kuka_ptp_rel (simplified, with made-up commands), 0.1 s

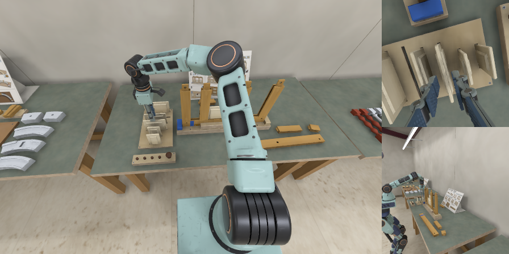R joints 5 66 65 80 120 -73 155, 535 294 140, -1 -1 -100, -100 0 1, 26. Torso joints 358. Base. Camera -6 129 727, 61 -5 -79, -8 -100 0

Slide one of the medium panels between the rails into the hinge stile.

PTP_REL {A1 0.16, A2 -0.07, A3 0.06, A4 0.23, A5 -0.05, A6 0.18, A7 0.08}
